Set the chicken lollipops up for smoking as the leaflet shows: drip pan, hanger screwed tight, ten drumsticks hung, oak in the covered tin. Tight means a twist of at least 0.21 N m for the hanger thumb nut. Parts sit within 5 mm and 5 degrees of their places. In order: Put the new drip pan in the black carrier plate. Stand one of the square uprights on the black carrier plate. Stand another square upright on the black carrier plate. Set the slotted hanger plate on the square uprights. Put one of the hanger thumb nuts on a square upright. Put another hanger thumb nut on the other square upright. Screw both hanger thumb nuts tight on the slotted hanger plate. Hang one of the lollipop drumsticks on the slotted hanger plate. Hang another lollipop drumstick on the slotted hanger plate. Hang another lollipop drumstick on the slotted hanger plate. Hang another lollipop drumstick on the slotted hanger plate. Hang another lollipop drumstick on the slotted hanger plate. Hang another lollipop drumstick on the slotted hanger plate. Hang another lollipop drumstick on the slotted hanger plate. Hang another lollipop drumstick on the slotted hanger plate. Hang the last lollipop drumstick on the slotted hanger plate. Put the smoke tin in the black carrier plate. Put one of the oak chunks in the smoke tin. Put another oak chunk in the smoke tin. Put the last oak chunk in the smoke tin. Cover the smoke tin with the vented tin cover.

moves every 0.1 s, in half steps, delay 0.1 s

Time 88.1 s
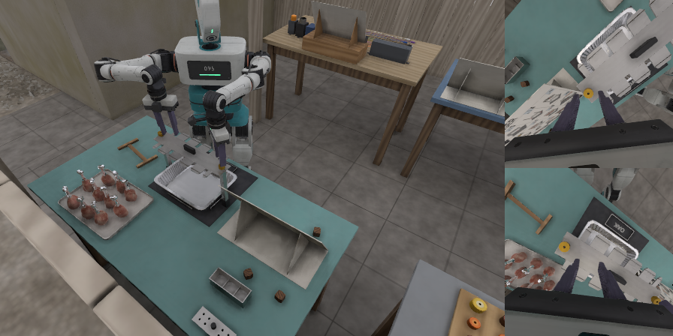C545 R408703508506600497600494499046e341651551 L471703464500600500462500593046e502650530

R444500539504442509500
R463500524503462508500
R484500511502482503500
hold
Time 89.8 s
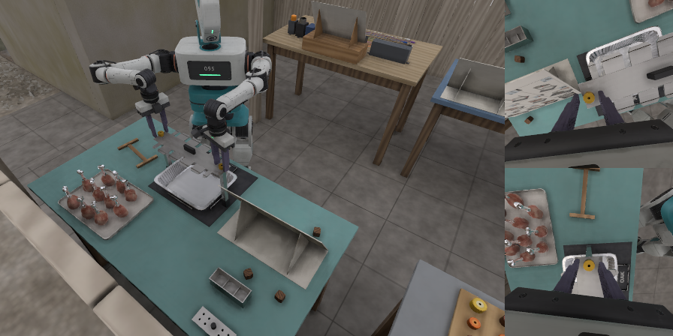C545 R397712516500600500572500569046e335658555 L471712463500600500430500572046e506654529

L500500500
hold
R500500500499500498460 L500500500500500500460
R500500500499500498460 L500500500500500500460
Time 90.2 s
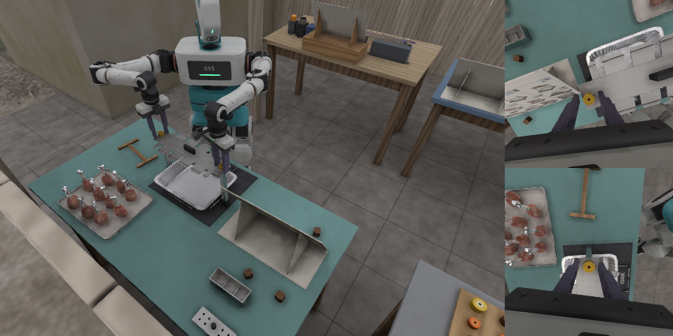C545 R397713516500600500572500569046e334658555 L471713463500600500430500572046e506654529

R500500500500500500460 L498500501500500500460
R500500500501500502468 L500500500500500500460
hold
R500500500500500500500
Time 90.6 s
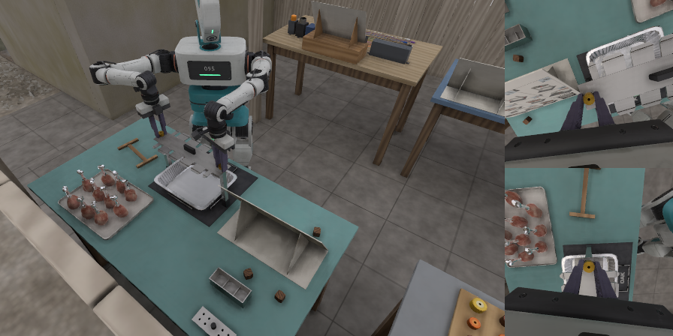C545 R397713516500600500572500569025e335658555 L470713463500600500430500572025e506654529

R498500501500508500500 L500500500500508500500
R500500500500548500500 L500500500500546500500
R500500500500592500500e501488502 L500500500500586500500
R500500500500610500500 L500500500500604500500
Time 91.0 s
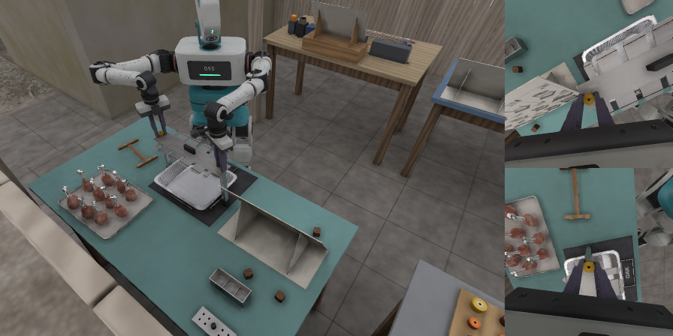C545 R397713516500600500592500539025e334657556 L470713463500600500459500591025e506654529

R500500500500614500500 L500500500500606500500
R500500500500614500500e501488502 L500500500500608500500
R500500500500614500500 L500500500500608500500
R500500500500614500500 L500500500500608500500
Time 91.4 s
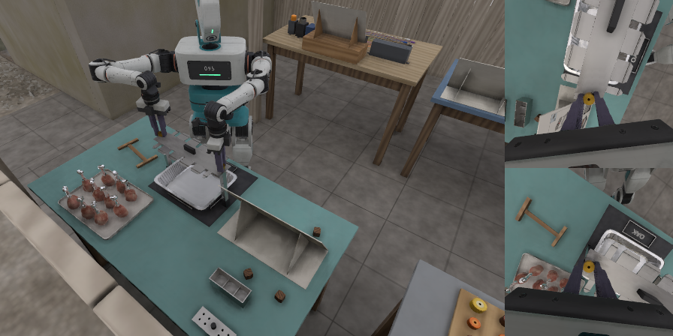C545 R397713516500600500589500455025e335655556 L470713464500600500538500592025e506654529

R500500500500614500500e500490503 L500500500500608500500
R500500500500614500500 L502500499500606500500
R500500500500614500500 L502500499500606500500
R500500500500614500500e501486504 L500500500500608500500
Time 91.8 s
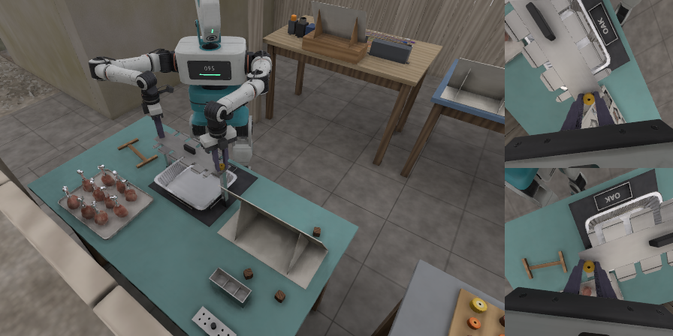C545 R397713516499600500523500403025e335653556 L471713464500600500593500536025e506655529

R500500500500614500500 L500500500500608500500
R500500500500614500500 L499500498500608500500
R500500500500616500500 L499500498500608500500
R500500500500616500500e499486506 L500500500500608500500
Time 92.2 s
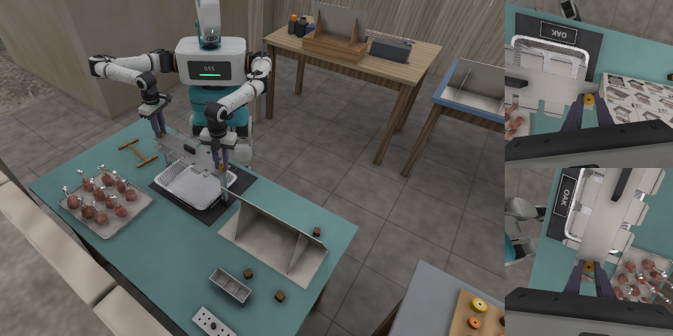C545 R397713516500600501450500414025e335651557 L471713463500600501594500465025e506655529

R500500500498614501500 L500500500500608500500
R500500500498614501500 L500500500500606500500
R500500500500614500500 L499500498500606500500
R499500498500614500500e501486504 L499500498500608500500
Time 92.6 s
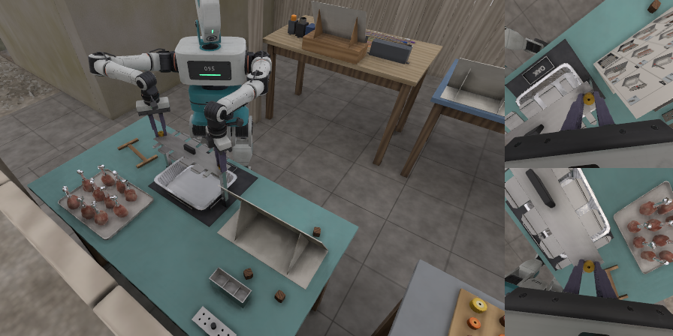C545 R397713516500600501400500494025e335648558 L471713463500600500529500404025e505656529

R499500498498614501500 L500500500500608500500
R500500500498614501500 L500500500498608501500
R500500500498614501500e503482505 L500500500498608501500
R500500500500614500500 L499500498500608500500
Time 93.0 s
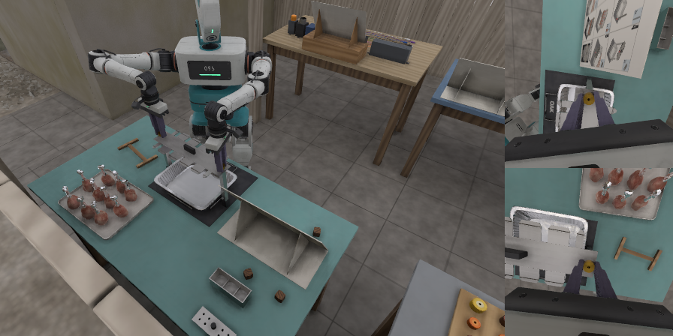C545 R397713516500600500424500564025e335646558 L471713464500600500459500409025e506656529

R499500498500614500500 L499500498500608500500
R499500498500614500500 L499500498500606500500
R500500500500606500500e505484504 L500500500500606500500
R500500500500566500500 L500500500500608500500
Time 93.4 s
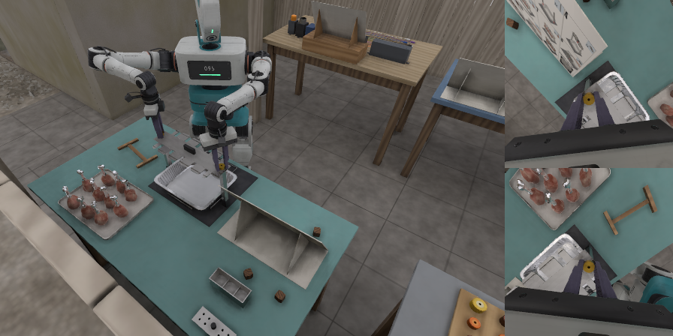C545 R397713516501600500508500600025e336642560 L470713463500600500403500477025e506656529

R500500500500524500500 L500500500500600500500
L500500500500562500500
L500500500500522500500
hold
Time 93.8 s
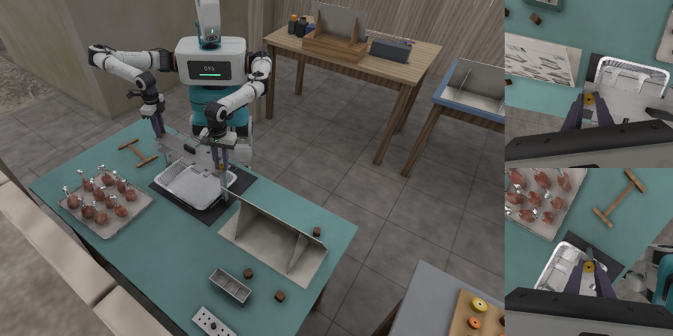C545 R397713516501600500519500598025e336642560 L470713464500600500403500525025e506656529

hold
R500500500500500500511 L500500500500500500511
hold
hold
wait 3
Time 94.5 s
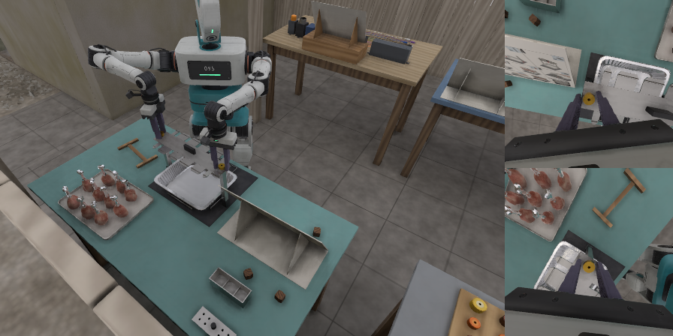C545 R397713516501600500519500598036e336642560 L470713464500600500403500526036e506656529

R500500500500492500500 L500500500500492500500
R500500500500452500500 L500500500500452500500
R500500500500410500500 L500500500500408500500
R500500500500390500500 L499500498500390500500
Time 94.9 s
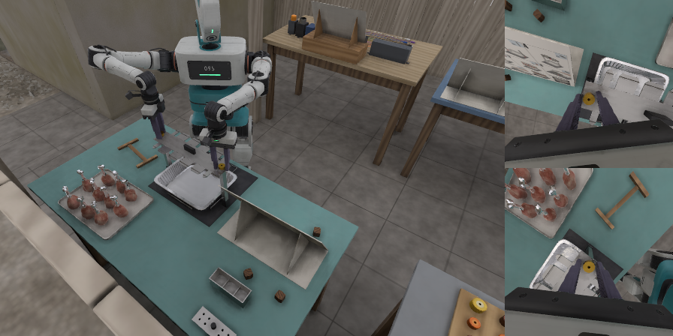C545 R397713516501600500494500600036e336643559 L471713464500600500400500500036e506656529

R500500500500386500500e500506497 L499500498500386500500
R500500500498388501500 L500500500500386500500
R500498500498388501500 L501500502500386500500
R500500500500386500500 L500498500498386501500
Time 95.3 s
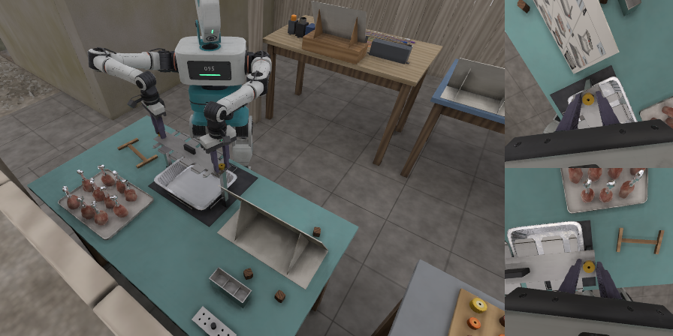C545 R397713516500600500427500569036e336645559 L470713463500600500427500432036e505656529

R500500500500386500500 L499500498498384501500
R500500500500388500500 L500500500500384500500
R500502500500388500500e500506497 L501500502500386500500
R499500498500386500500 L500500500500386500500
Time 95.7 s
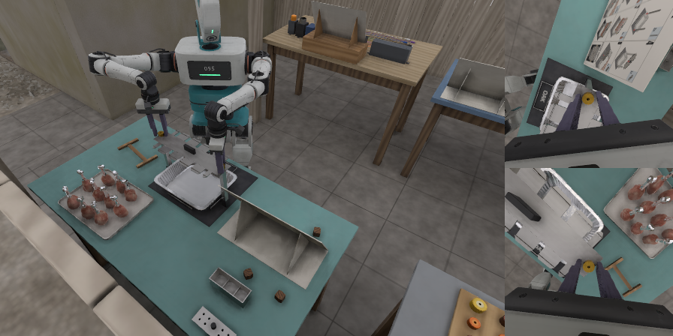C545 R397713516500600500401500489036e335649558 L470713463500600500506500400036e506656529

R500500500500386500500 L502500499500386500500
R500500500500388500500 L500500500500386500500
R500500500500388500500 L500500500500386500500
R500500500500386500500e500506497 L500500500500386500500
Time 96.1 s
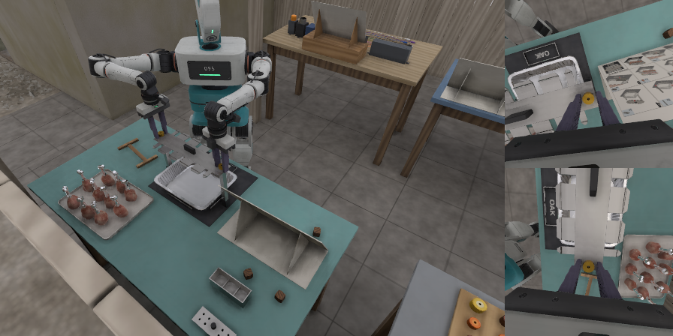C545 R397713516500600500443500418036e335651557 L470713463500600500580500440036e506656529

R500500500500386500500 L500500500500386500500
R500500500500388500500 L500500500500386500500
R500502500501388502500 L500500500500386500500
R500500500501386502500e500506497 L500500500500386500500
